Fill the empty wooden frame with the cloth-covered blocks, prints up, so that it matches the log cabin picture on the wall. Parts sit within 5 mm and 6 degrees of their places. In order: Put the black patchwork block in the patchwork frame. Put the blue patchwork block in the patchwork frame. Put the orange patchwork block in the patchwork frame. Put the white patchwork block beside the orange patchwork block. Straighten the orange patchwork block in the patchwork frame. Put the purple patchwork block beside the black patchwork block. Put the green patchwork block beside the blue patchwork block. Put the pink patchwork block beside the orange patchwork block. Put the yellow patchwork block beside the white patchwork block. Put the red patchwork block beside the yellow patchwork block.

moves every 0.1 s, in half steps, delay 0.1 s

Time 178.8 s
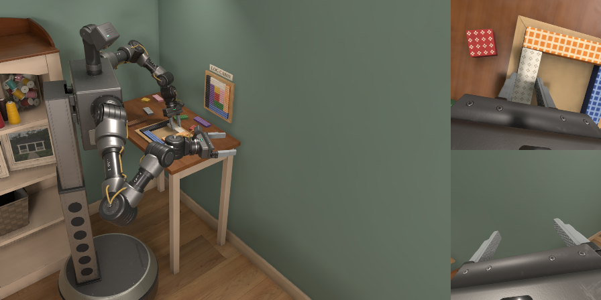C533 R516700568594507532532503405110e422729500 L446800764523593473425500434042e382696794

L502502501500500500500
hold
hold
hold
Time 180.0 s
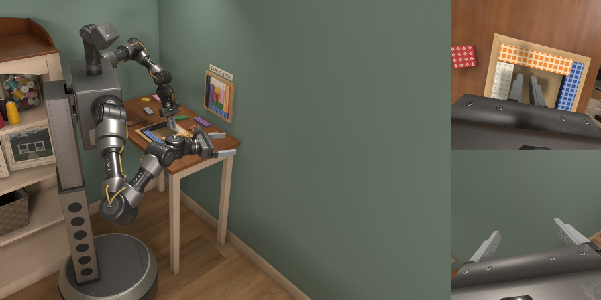C533 R516700568594507532532503405110e422729500 L441792744523594474425500434015e384692793

L476498406
L476500410500500500495
L481508430
L486516455
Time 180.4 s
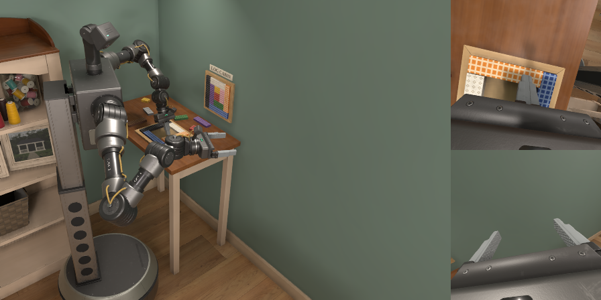C533 R516700568594507532532503405110e422729500 L436793728522594475425500434000e392695790

L493512480
L497506492
hold
L500500500
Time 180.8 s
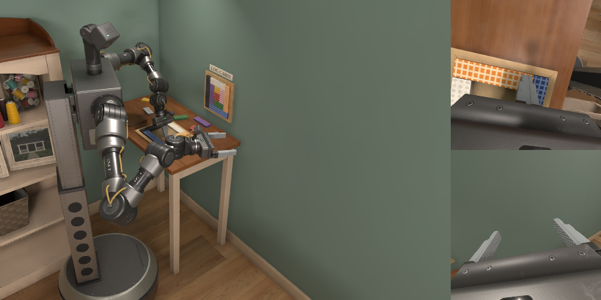C533 R516700568594507532532503405110e422729500 L436794725522594475425500434000e394697789

hold
L501502503502500501500
L503506503
L505510504501502503500
L503512503
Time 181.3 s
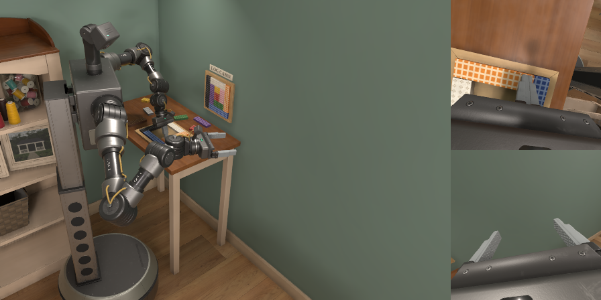C533 R516700568594507532532503405110e422729500 L436795725522594475425500434000e394697789

L503512503
L501510503
L500510500
L500510500
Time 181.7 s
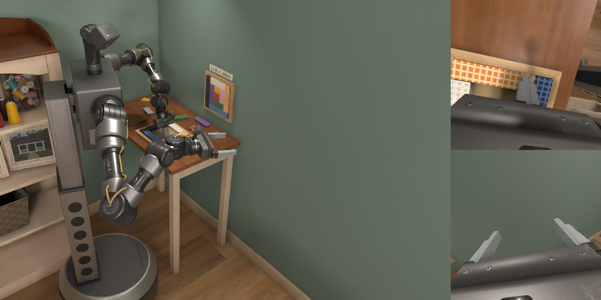C533 R516700568594507532532503405110e422729500 L437797726521595475424500435000e395698788

L500510500
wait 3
L500504500
L500506500
L500508500
hold
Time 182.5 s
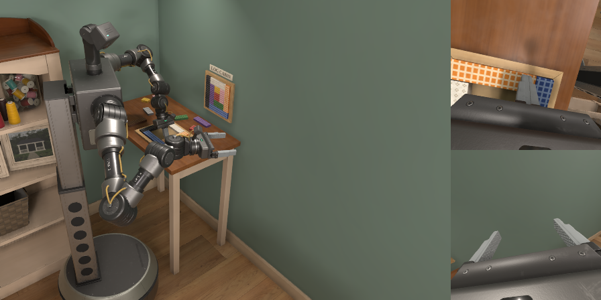C533 R516700568594507532532503405110e422729500 L437798726521595475424500435000e395699788

hold
hold
L504482506500500500500
L510458517501500498515
L536454549e485456511
